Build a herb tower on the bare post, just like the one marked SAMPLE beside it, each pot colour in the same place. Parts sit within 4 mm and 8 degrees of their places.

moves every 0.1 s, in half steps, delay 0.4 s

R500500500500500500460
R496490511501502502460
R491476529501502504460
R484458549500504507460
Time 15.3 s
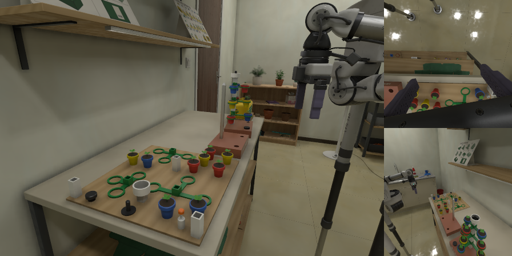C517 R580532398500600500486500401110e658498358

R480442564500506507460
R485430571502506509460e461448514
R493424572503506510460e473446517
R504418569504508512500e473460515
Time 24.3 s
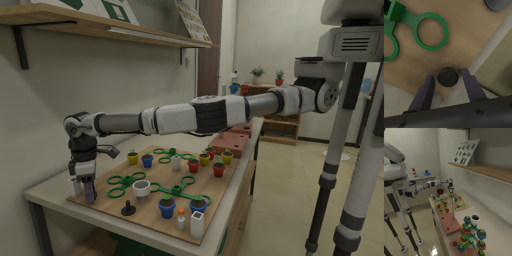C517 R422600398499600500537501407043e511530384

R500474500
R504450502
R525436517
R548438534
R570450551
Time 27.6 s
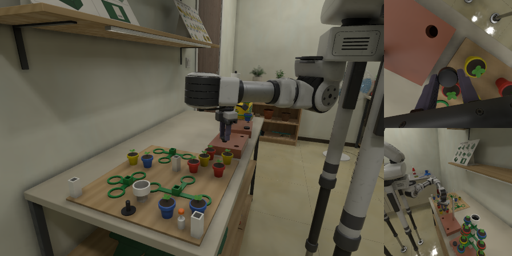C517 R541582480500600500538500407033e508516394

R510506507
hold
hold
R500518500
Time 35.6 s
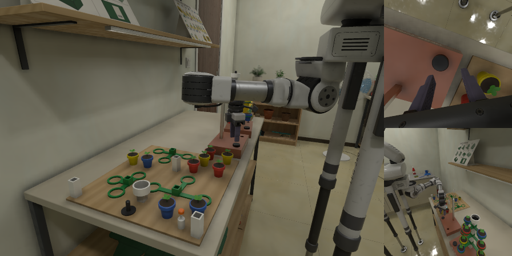C517 R550583484504600501518501402046e505517407

R435492412501490492500
R438494409501488492500
R440494405501488492500
R444498404503488490500
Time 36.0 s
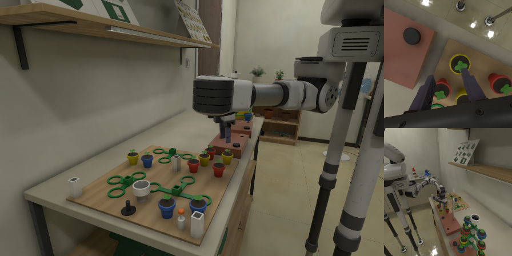C517 R535579465511599504526501404046e516517373

R448500402503488490500
R454502400503488490500
R456502400501488492500
R460502398503488490500
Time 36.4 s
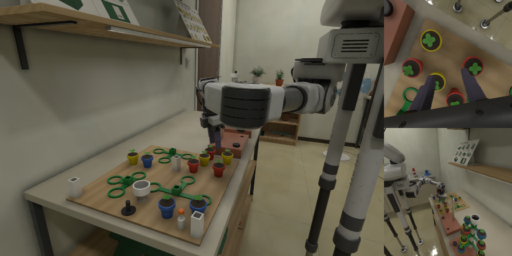C517 R524578449516599506533500406046e527519358

R461504397504488492500
R464504395504488492500
R467504395504490492500
R467502395503490490500
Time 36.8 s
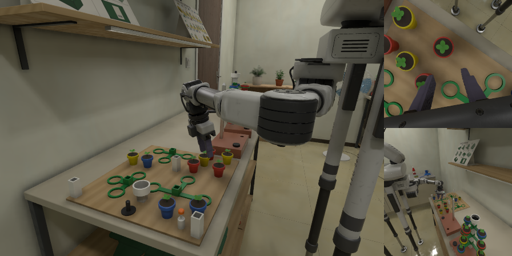C517 R514578429522597510541500409046e543521344

R467504395504488492500
R467504395502488493500
R469506394502488493500
R468508397504490492500
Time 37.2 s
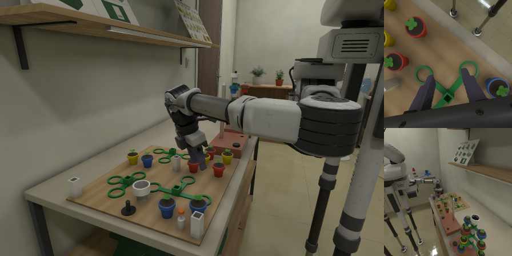C517 R507579407527595516548501412046e556523336

R471512400504490492500
R474516417502490493500
R481518437502492496500e494496502
R489512466500496497500e494490502
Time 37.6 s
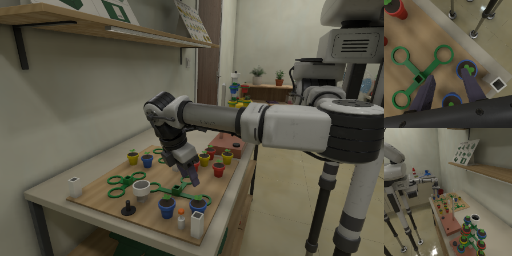C517 R499580383531593522556500417046e564524333

Re500488500
R500502500500500500500
hold
R500500500500500500484
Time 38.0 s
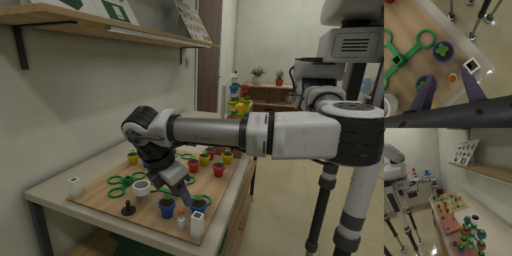C517 R496583370533591525561500420046e564525333

hold
hold
hold
R500502500
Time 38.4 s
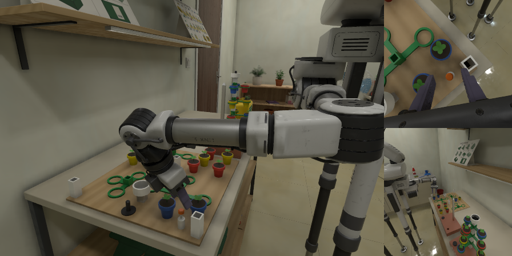C517 R495583370534591526561500421046e564524333

R497516500
R497534500
R499544498
R500542500
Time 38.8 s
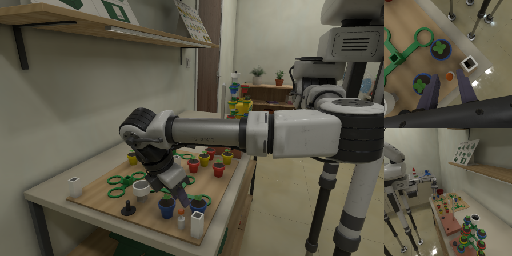C517 R495583370534591525561500421030e564524333

R500528500
hold
R500502500
hold
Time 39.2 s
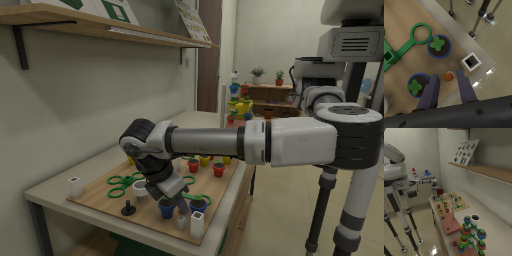C517 R495590369534591525561500421030e563526334

R500500500500500500482
hold
hold
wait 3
R500496500
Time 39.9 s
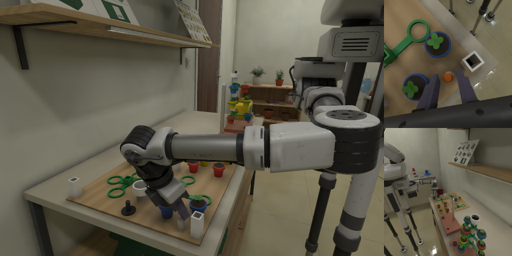C517 R495592369534591525561500421030e563528334

R500476500500498500500
R500450503
R503426520500494500500
R508416544499492498500
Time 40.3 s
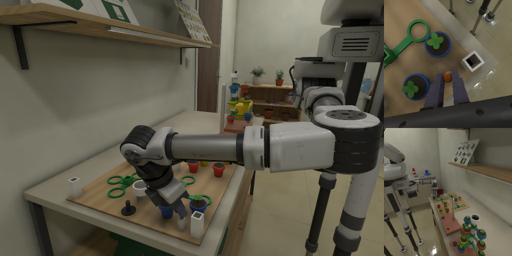C517 R495592369534591525561500421015e563528334

R513426572499490498500
R517446594500492500500
R522468608502492499500
R525480611502492499500
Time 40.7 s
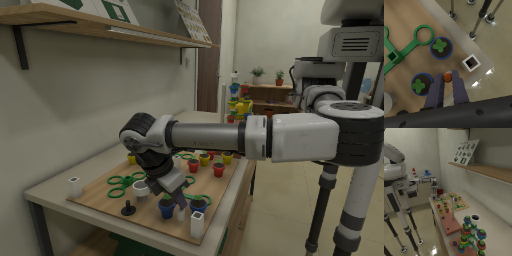C517 R495584371533591526562500422015e563524333

R528490611502490499500
R530494612501492502500
R535498611500492500500
R538500609502494499500e466492518
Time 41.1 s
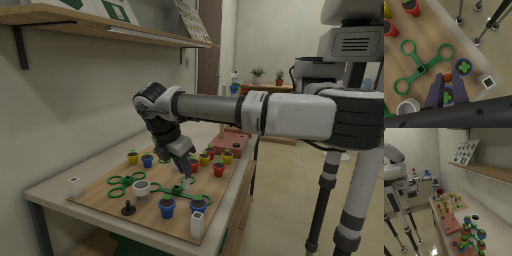C517 R499571391532591528567499426015e561518334

R540504607502494499500e463494517
R541504606e460496520
R546502606501494502500
R549506603
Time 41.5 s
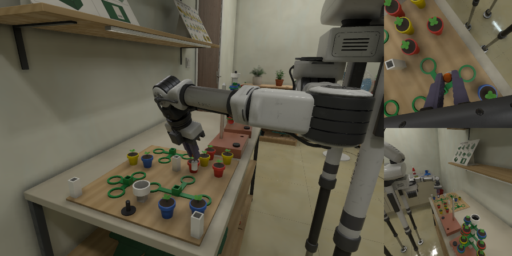C517 R505570411530591529571499430015e557518336

R550502602502496499500
R555502601502496499500
R558502599
R558502599501496502500
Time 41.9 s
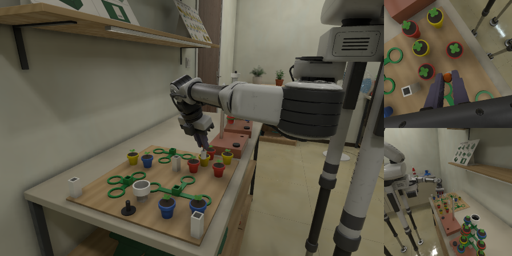C517 R514571433529591530574499432015e549517340

R560504598
R561504596502496499500
R563504595502496499500
R565502594500494500500
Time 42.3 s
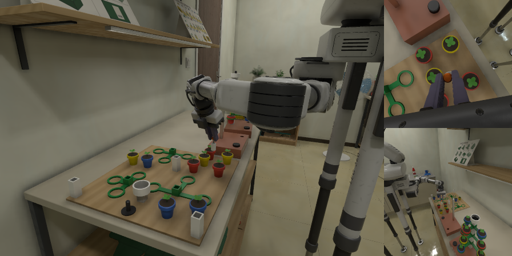C517 R525571453528591531575499434015e537515349

R566502593500494500500
R566502593500494500500
R565504594502492499500
R565504594503490500500
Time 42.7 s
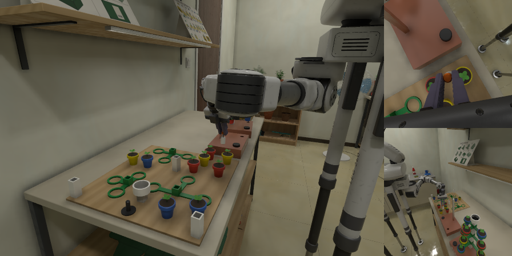C517 R537572473528591532577499436015e523513363

R563504595501488502500
R561504596500484500500
R555508598500478500500
R551512596502474499500
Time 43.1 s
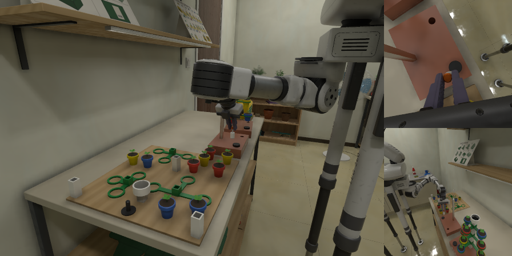C517 R551573492526591533580499440015e511508386

R538518581502474499500
R524522562500478500500
R509518536
hold
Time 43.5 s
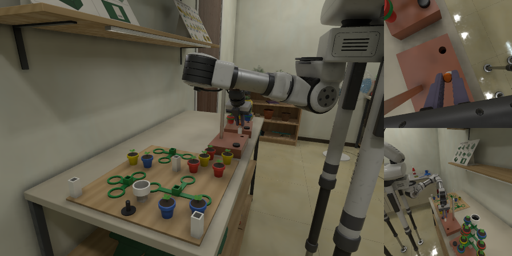C517 R564574511522591536586499449015e506504413

R498500501503498500500
hold
hold
R500518500
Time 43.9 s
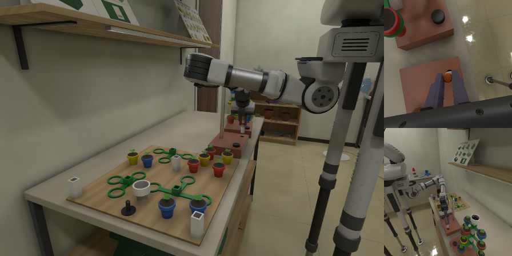C517 R570578524517591538592498462015e507504431

R500536500
R500542500
R499536498
R500534500
